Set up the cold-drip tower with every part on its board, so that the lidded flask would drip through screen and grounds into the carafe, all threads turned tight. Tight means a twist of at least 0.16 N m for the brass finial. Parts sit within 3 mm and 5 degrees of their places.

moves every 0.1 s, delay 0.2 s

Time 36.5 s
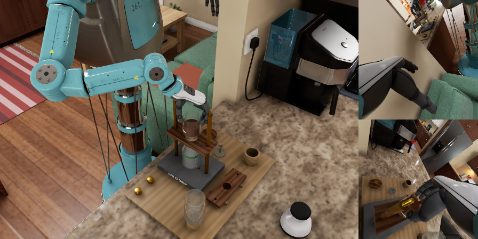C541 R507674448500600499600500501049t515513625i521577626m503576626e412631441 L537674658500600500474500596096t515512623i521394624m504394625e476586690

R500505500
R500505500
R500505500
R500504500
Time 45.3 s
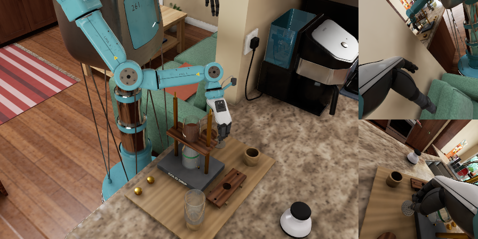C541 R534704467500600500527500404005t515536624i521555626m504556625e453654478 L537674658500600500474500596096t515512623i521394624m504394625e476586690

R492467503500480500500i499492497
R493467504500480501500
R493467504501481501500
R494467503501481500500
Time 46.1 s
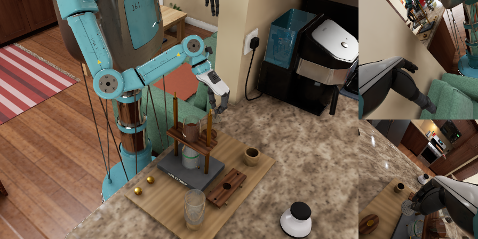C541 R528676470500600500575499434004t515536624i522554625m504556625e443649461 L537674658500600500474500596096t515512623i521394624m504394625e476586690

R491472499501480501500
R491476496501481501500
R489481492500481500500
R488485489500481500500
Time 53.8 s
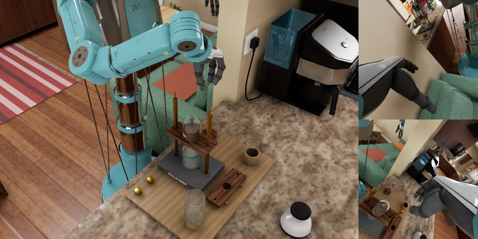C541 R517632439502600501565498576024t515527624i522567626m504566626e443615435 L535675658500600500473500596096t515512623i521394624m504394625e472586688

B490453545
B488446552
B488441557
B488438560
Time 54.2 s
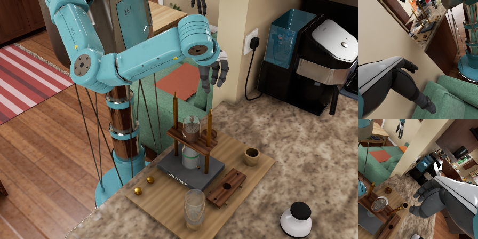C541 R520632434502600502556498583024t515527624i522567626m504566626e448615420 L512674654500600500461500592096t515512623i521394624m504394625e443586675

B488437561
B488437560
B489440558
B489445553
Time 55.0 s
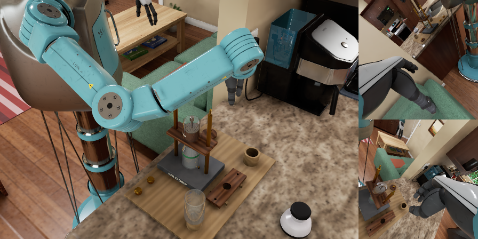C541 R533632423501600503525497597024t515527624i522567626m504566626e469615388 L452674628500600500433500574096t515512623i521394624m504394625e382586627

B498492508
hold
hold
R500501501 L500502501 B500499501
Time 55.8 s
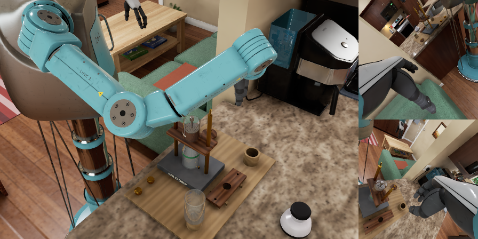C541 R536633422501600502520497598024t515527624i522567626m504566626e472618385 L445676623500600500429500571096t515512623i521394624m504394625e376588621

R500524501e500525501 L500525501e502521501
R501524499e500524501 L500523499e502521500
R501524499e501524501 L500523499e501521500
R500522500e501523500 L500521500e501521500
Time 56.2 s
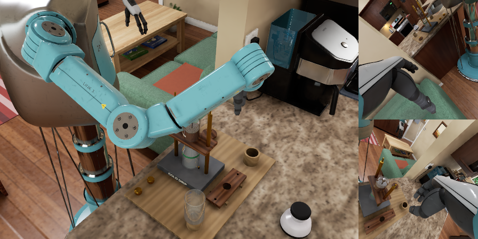C541 R536643423501600502520497598024t515527624i522567626m504566626e472628385 L445685623500600500429500571096t515512623i521394624m504394625e377597621

R500521501e501523500 L500522501e500521499
R500521500e501523500 L500522500e500521499
R500520500e502522500 L500520500e500520499
R500521500e502522500 L500520500e500521499
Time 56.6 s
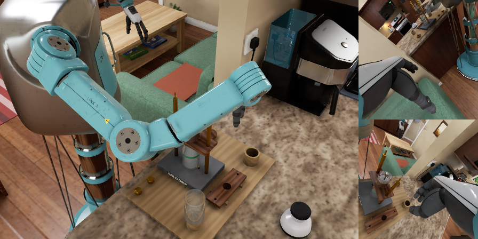C541 R536652423501600502520497598024t515527624i522567626m504566626e473638385 L445694623500600500429500571096t515512623i521394624m504394625e377606621

R500520500e502522500 L500520500e500520499
R500521500e501523500 L500521500e501520499
R500522500e501523500 L500521500e501521499
R500521500e502522500 L500520499e500520499
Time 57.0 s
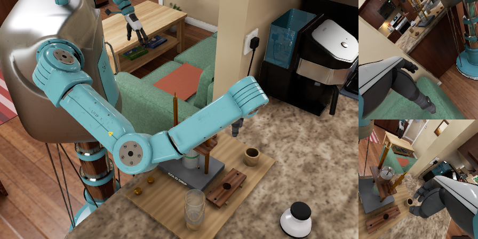C541 R536661423501600502520497598024t515527624i522567626m504566626e473647385 L445703623500600500429500571096t515512623i521394624m504394625e377615620

R500520500e502521499 L500520499e501520499
R500519500e502521499 L500520500e501520499
R500519500e502521499 L500520501e501520499
R500520500e502522499 L500520500e501520499
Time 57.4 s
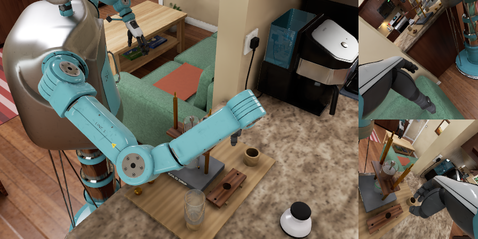C541 R536670423501600502520497598024t515527624i522567626m504566626e474657385 L445712623500600500429500571096t515512623i521394624m504394625e378624620

R500521500e502523499 L500520500e500521499
R500521500e502523499 L500520500e500521498
R500519500e502522499 L500520500e500520498
R499516500e503520499 L500516500e499519498
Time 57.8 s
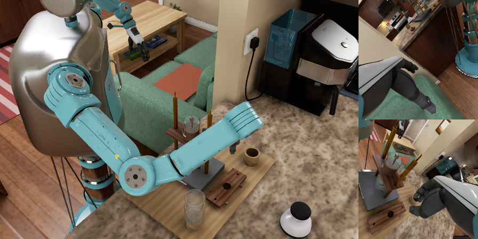C541 R536678423501600502520497598024t515527624i522567626m504566626e474667385 L445720623500600500429500571096t515512623i521394624m504394625e378632620

R499510500e503516499 L500511500e498515497
L500505500e498509498
hold
hold
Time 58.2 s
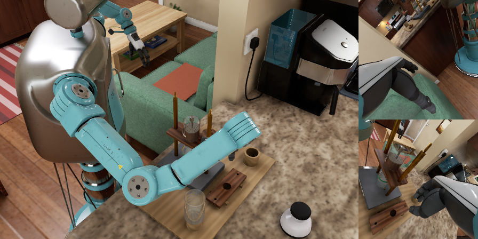C541 R536684423501600502520497598024t515527624i522567626m504566626e476673384 L445726623500600500429500571096t515512623i521394624m504394625e377639618

hold
hold
R502503500500496500500
R503504499500492500500t500494500i499505500m501506500e505494502
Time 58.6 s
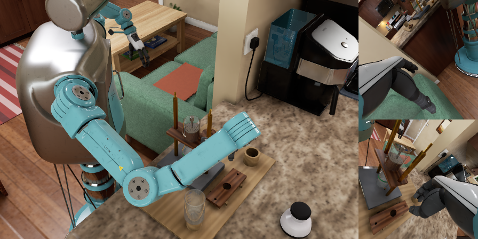C541 R536684423501600502520497598024t515527624i522567626m504566626e475673384 L445726623500600500429500571096t515512623i521394624m504394625e377639619

R506506499500488500500t500489500i499511500m501511500e507489502
R507507498500485500500t500484500i500516500m500516500e510487504
R508508498499482500500t500484500i500515500m500515500e513484507
R509508498499481500500e514481508
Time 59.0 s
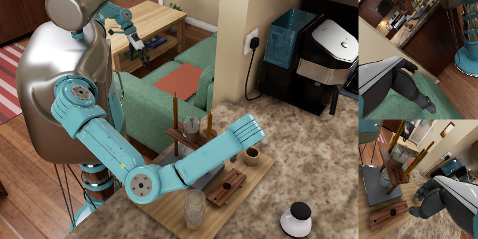C541 R538686422501600503507497600038t515521624i521573626m504573626e479669386 L445726623500600500429500571096t515512623i521394624m504394625e377639619

R509508498499481500500e515480510
R508509498499481500500e516483514
R508510498500481499500e515486517
R506512499500481499500e515487518
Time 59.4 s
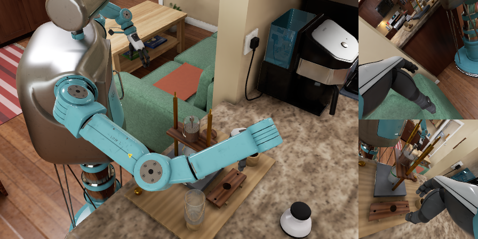C541 R541689421500600502479498598063t515508624i521586626m504586626e485661390 L445726623500600500429500571096t515512623i521394624m504394625e377639618

R503515500499481500500e512488517
R500519501499481500500e511493516
R496524501499481500500
R493528502499481499500
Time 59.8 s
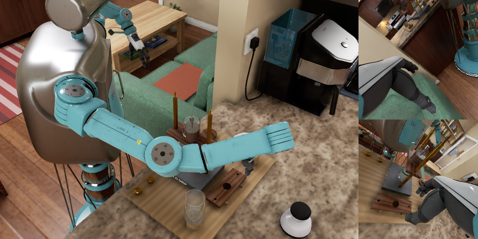C541 R543695421500600501453499588064t515507624i521586626m504586626e490657397 L445726623500600500429500571096t515512623i521394624m504394625e377639619

R489533503499482500500e499510503
R486534505500483500500
R487528504500488500500
R491519503500492500500
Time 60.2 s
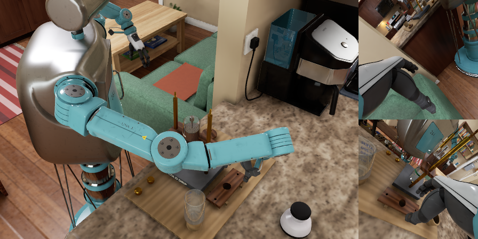C541 R539708422500600500431500572064t515507624i521586626m504586626e491661399 L445726623500600500429500571096t515512623i521394624m504394625e377639618

R495510501
hold
R500500500500500500500
hold
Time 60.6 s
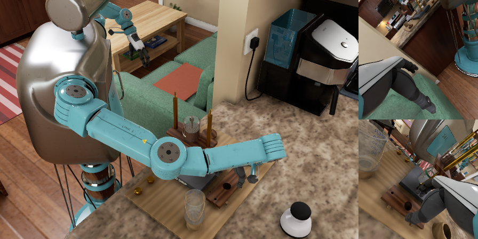C541 R536715423500600500424499565064t515507624i521586626m504586626e489664399 L445726623500600500429500571096t515512623i521394624m504394625e377639618

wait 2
R500506500
R501513500
R501519500
R500521500
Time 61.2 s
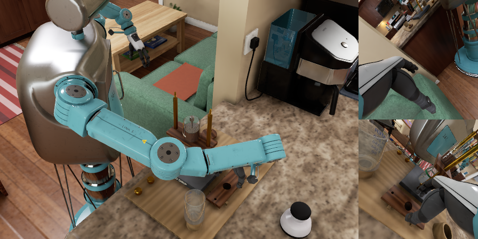C541 R536716423500600500424499565064t515507624i521586626m504586626e490665400 L445726623500600500429500571096t515512623i521394624m504394625e377639618

R500518500
R500512500
R500506500
hold
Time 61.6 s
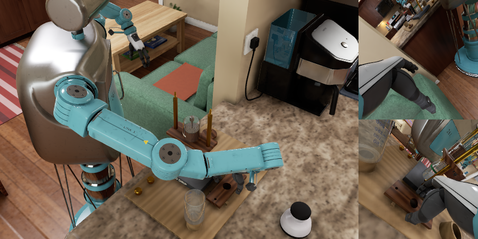C541 R536724423499600500424499565064t515507624i521586626m504586626e490668402 L445726623500600500429500571096t515512623i521394624m504394625e377639618

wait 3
R500501500t500506500i500496500m500494500
Ri500491500m500490500
R500501500i500490500m500495500
R500501500t500505500i500496500m500502500
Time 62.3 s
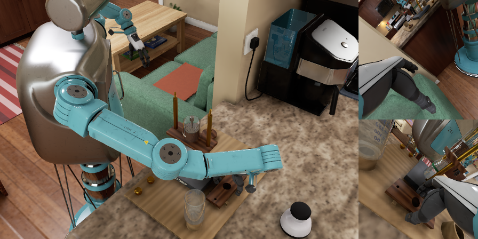C541 R536725423500600500424499564059t515510624i521584626m504584626e490668402 L445726623500600500429500571096t515512623i521394624m504394625e377639618

Ri500498499m500498499
Rt501516498i500492498m500494498
Rt501525496i499485497m500489498
Rt502527495i499483497
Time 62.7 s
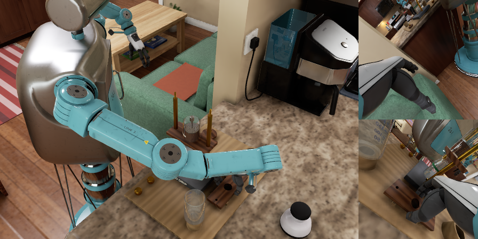C541 R536725423500600500424500564053t515512624i521580626m504581625e490668402 L445726623500600500429500571096t515512623i521394624m504394625e377639618

R500499500t502527495i499482497m500489498
R500492500i500482497
R500483499
R501473496500501500500t502528494i500483497
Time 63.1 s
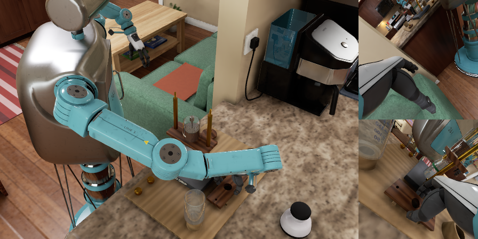C541 R536724423500600500424500565050t515513624i521578625m504579625e490668402 L445726623500600500429500571096t515512623i521394624m504394625e377639618

R503467490500503500500
R507466476500508500500
R509468464500513500500
R508468461500517500500 L500500500
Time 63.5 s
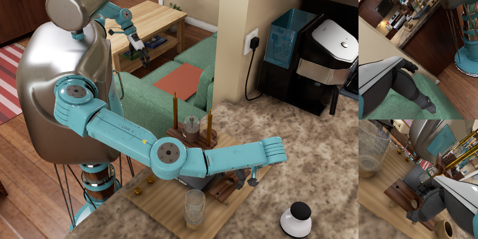C541 R538711418500600500427500569050t516513624i521578625m504579625e490662398 L445726623500600500429500571096t515512623i521394624m504394625e377639618

R505467465500518500500
R499467475500519500500e489484478
R494468485499519500500
R489468496499519500500
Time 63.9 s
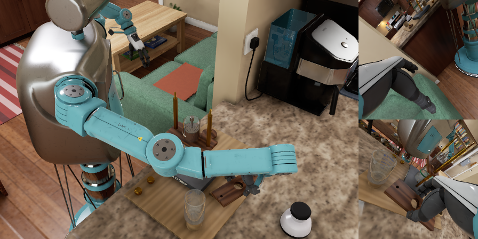C541 R540698404500600501447499585050t516513624i521578625m504579625e488655392 L445726623500600500429500571096t515512623i521394624m504394625e377639619

R485469504500519500500
R481469511501519500500
R478469515501519500500
R477469517500519501500
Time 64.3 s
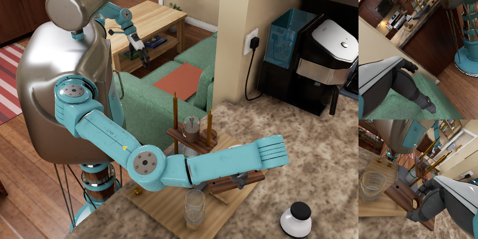C541 R534684404500600500473500596050t516513624i521578625m504579625e477654379 L445726623500600500429500571096t515512623i521394624m504394625e377639619

R478469517500519501500
R478469517501519500500e477489482
R478469517501519500500e477489484
R478469517501519500500e480489487
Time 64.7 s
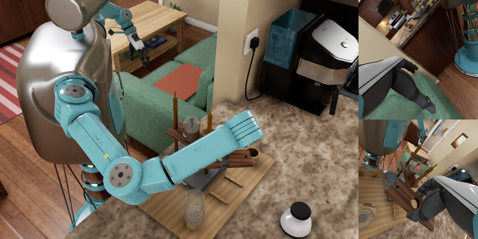C541 R524671411500600499501501600050t516513624i521578625m504579625e466651370 L445726623500600500429500571096t515512623i521394624m504394625e377639619

R478469517501519501500e483489490
R478470517501519501500
R479470518501519500500
R480471522501519500500
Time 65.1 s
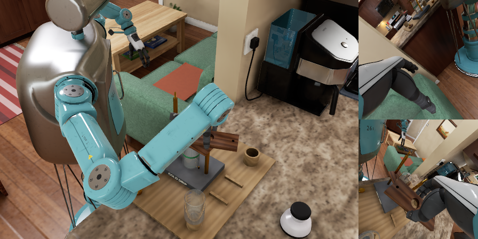C541 R515658419500600500528500596050t516513624i521578625m504579625e459646365 L445726623500600500429500571096t515512623i521394624m504394625e377639619

R481473529500518501500
R486479539500517501500
R491486547501516500500
R496494547501512500500
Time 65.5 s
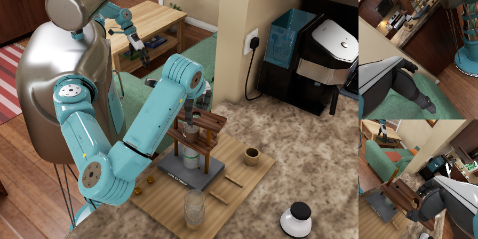C541 R507647431500600499553501585050t516513624i521578625m504579625e461642366 L445726623500600500429500571096t515512623i521394624m504394625e377639619

R499501540501508500500
R501508525
R501512510
R500509502
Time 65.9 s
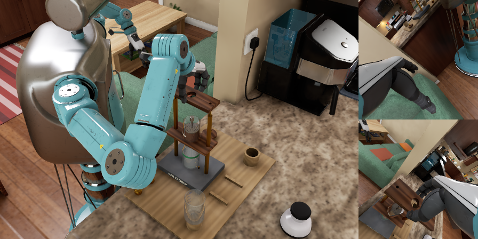C541 R506647447500600500563500578050t516513624i521578625m504579625e471640373 L445727623500600500429500571096t515512623i521394624m504394625e377639619

hold
hold
hold
hold
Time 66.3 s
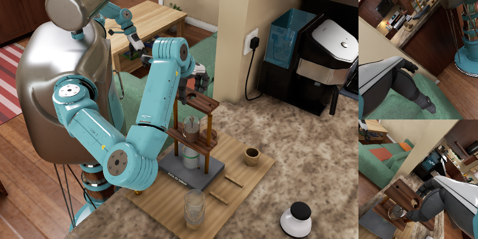C541 R506649448500600500563500578050t516513624i521578625m504579625e470641373 L445726623500600500429500571096t515512623i521394624m504394625e377639619

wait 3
R501502501499500500500t501527494e500498500
R502503502e501498501
R502504502e501500501
R501504501e499501499
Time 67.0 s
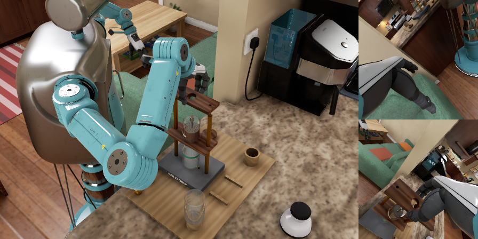C541 R507650448500600500563500578050t515513624i521578625m504579625e471641373 L445726623500600500429500571096t515512623i521394624m504394625e377639619

R500505500
R500505500
R500505500
R500505500
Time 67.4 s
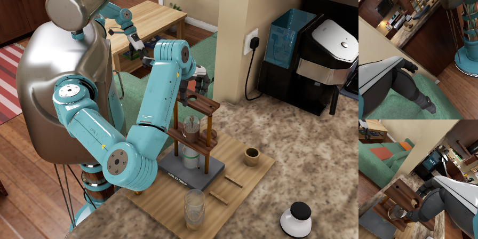C541 R507652448500600500563500578050t515513624i521578625m504579625e470642373 L445726623500600500429500571096t515512623i521394624m504394625e377639619

R500505500
R500504500
R500504500
R500505500
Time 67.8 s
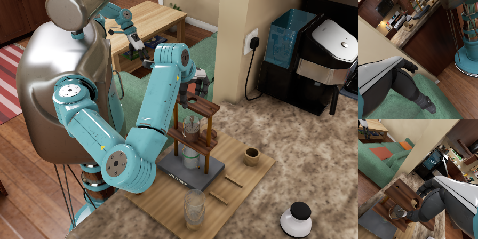C541 R507654448500600500563500578050t515513624i521578625m504579625e469642372 L445726623500600500429500571096t515512623i521394624m504394625e377639619

R500505500
R500504500
R500504500
R500503500
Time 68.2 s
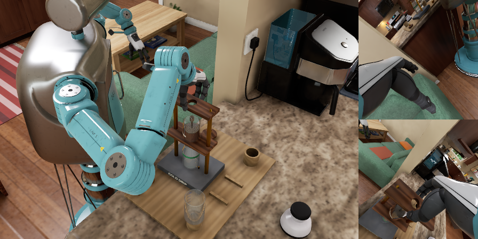C541 R507656448500600500563500578050t515513624i521578625m504579625e469643371 L445726623500600500429500571096t515512623i521394624m504394625e377639619

R500502500
hold
hold
Rt501521496i499487498m501492498
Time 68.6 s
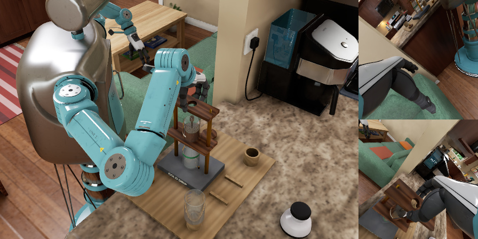C541 R507657449500600500563500578053t515511624i521579625m504579625e468644371 L445726623500600500429500571096t515512623i521394624m504394625e377639619

Rt500507500i500496500m500497500
Rt500499500i500501500m500501500
Rt500499500i500501500
Rt500499500i500502500m500502500
Rt500499500i500502500m500503500
Rt500495500i500506500m500506500
Rt500493500i500508500m500508500
Rt500495500m500506500
Ri500503500
R500497500
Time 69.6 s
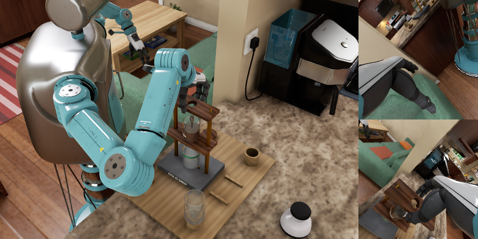C541 R507657449500600500563500578066t515506624i521587625m504587625e468644371 L445726623500600500429500571096t515512623i521394624m504394625e377639619

R500488500
R500478500499501500500t500501500
R500468500500506500500
R500462500500512500500
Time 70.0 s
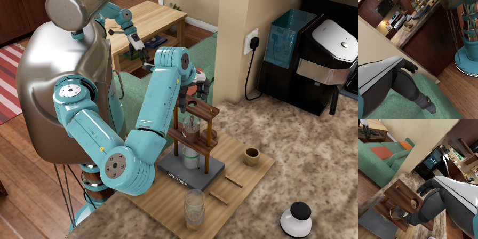C541 R507654448500600500563500578069t515505624i521588625m504588625e470642373 L445726623500600500429500571096t515512623i521394624m504394625e377639619

R500463500500515500500
R500468500500515500500
R500477500501513500500
R500485500500509500500
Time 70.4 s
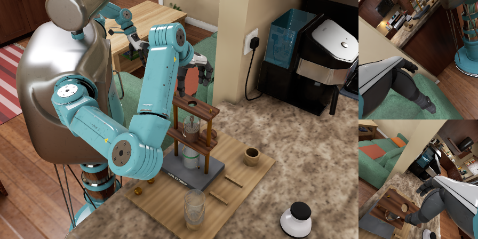C541 R507639448500600499575500566068t515505624i521588625m504588625e475633378 L445726623500600500429500571096t515512623i521394624m504394625e377639619

R500493500500504500500
hold
R500500500
hold
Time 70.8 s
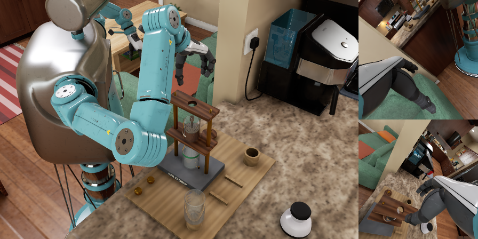C541 R507633448500600500582500557068t515505624i521588625m504588625e476630379 L445726623500600500429500571096t515512623i521394624m504394625e377639619

R500499500
R500497500e500497500 L500497500e499497500
R499492500e501494502 L500492500e498493500
R499486500e501489503 L500486500e498488500
R500481500e502486504 L500481500e497484500
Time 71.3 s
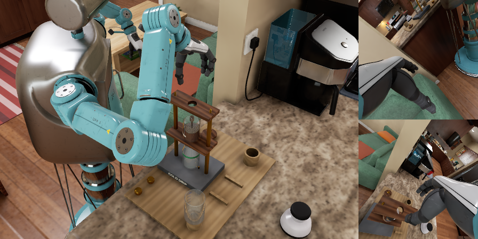C541 R507631448500600500582500557068t515505624i521588625m504588625e476629380 L445725623500600500429500571096t515512623i521394624m504394625e377637619

R500476500e502482505 L500477500e496480500
R499474500e501479505 L500474500e496478500
R499476500e500480504 L500476500e497479500
R500481500e500483502 L500481500e498482501
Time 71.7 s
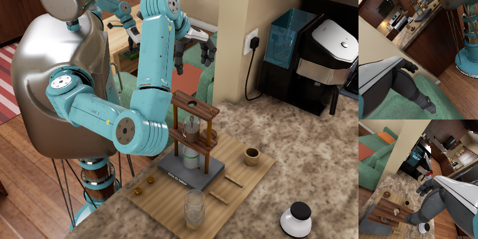C541 R506621448500600500582500557068t515505624i521588625m504588625e476622382 L445715623500600500429500571096t515512623i521394624m504394625e375630619

R501481500e500482502 L500481500e498481501
R501479500e499480502 L500478500e499479501
R500480500e499481502 L500479500e499480501
R500480500e500481502 L500480500e499480501
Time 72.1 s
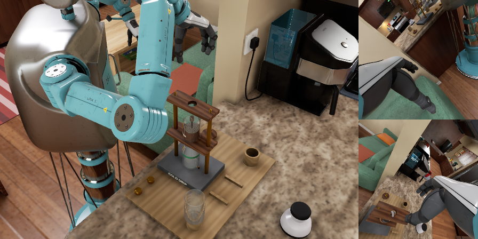C541 R507613448500600500582500557068t515505624i521588625m504588625e476614383 L445706623500600500429500571096t515512623i521394624m504394625e375621619

R500478500e500480502 L500479500e499479501
R500478500e499479502 L500478500e499478501
R500480500e499480501 L500479500e500479501
R501478500e500480502 L500478500e499478501
